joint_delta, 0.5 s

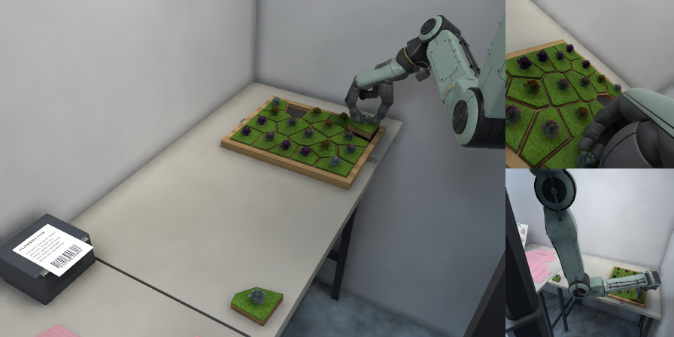R joints 27 1 98 35 -86 -69, 505 -81 67, 0 0 -100, 73 68 0, 26, tips 19 33 149, 31 77 150, 8 77 150, -14 51 70. Torso joints 771. Base. Camera -337 622 671, 73 -33 -59, -40 -92 2

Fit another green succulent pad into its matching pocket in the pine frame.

R500502478503512482485t500506499i499497499m500497499r500500500 B500500500
